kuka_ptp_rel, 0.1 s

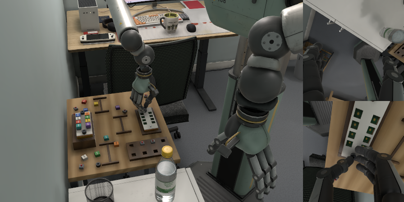R joints 52 56 -93 124 -71 -36 158, 304 -242 860, 0 -1 -100, 99 -10 0, 4, tips 0 -9 142, 23 12 146, 0 14 147, -23 12 147. L joints -51 133 38 114 -61 15 -121, 484 308 1095, 0 0 -100, 0 -100 0, 126, tips 0 76 145, 23 -74 147, 0 -74 147, -23 -74 147. Torso joints 871. Camera 935 525 1629, -53 -60 -60, -76 65 1

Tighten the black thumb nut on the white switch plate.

R: PTP_REL {A1 0.56, A2 0.02, A3 -0.71, A4 -0.04, A5 0.42, A6 0.31, A7 -4.60}
R: GRIP(19.7)
R: SET_thumb({thumb_x 0.0, thumb_y -1.7, thumb_z 0.0})
R: SET_index({index_x 0.0, index_y 1.1, index_z -0.4})
